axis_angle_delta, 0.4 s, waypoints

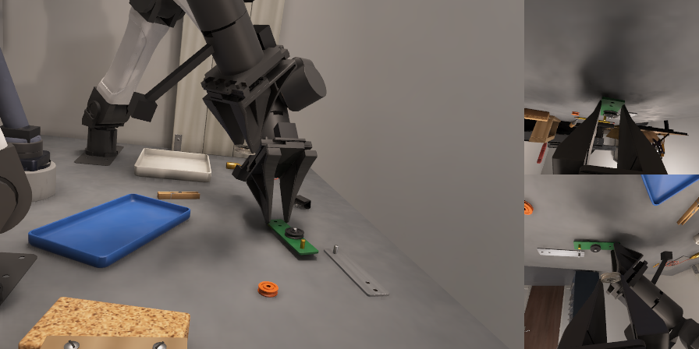R 317 -132 901, 52 34 -78, -56 83 -1, 27. L 391 -69 780, 15 -65 -75, 98 19 4, 29. Camera 240 -649 993, 19 95 -24, 98 -16 14

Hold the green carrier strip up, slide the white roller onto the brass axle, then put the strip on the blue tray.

right position: 1.1 0.8 -0.6; rotation: 0.53 -0.82 0.22 0.8; gripper: 2.2
left position: -2.8 2.3 5.8; rotation: 0.20 0.06 -0.98 2.3; gripper: 2.4
